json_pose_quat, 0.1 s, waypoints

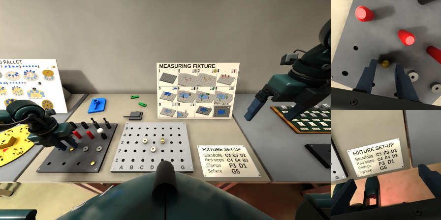R 332 -306 243, 0 0 -100, 0 -100 0, 110. L 343 411 41, 0 0 -100, 26 -97 0, 32. Base. Head 0 44. Camera 111 0 480, 72 0 -69, 0 -100 0
{"right": {"position": [0.332, -0.306, 0.243], "rotation": [0.002, 1.000, 0.000, 0.002], "gripper": 0.110}, "left": {"position": [0.343, 0.411, 0.041], "rotation": [0.002, 0.992, 0.129, -0.003], "gripper": 0.032}, "base": [0.000, 0.000, 0.000], "head": [0.000, 0.767]}

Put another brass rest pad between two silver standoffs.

{"right": {"position": [0.333, -0.306, 0.243], "rotation": [0.000, 1.000, 0.000, 0.000]}, "left": {"position": [0.343, 0.411, 0.027], "rotation": [0.001, 0.991, 0.130, 0.001]}, "head": [0.010, 0.766]}
